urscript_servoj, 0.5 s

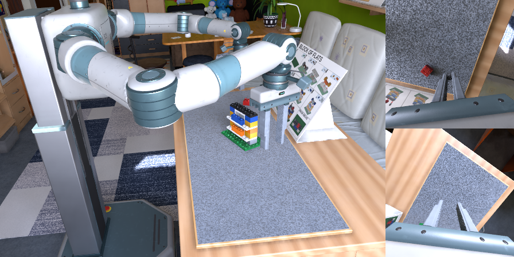R joints 84 60 -79 95 -92 96 -80, 611 -434 163, 0 0 -100, -91 -40 0, 43. L joints 80 39 -85 90 -99 88 -106, 663 248 70, 1 0 -100, -40 92 0, 14. Torso joints 711. Base. Camera 360 -1202 630, 4 88 -47, 100 -8 -6
servoj([1.4687, 1.0508, -1.3756, 1.6509, -1.6110, 1.6768, -1.3946]) # right
rq_move(169) # right
servoj([1.3878, 0.6880, -1.4804, 1.5683, -1.7193, 1.5357, -1.8532]) # left
rq_move(227) # left
set_torso([0.711])
set_base([0.000, 0.000, 0.0000])

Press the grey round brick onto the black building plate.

servoj([1.4579, 0.4879, -1.4555, 1.6629, -1.6702, 1.6388, -1.5640]) # left
rq_move(255) # left
set_base([0.000, 0.000, 0.0003])
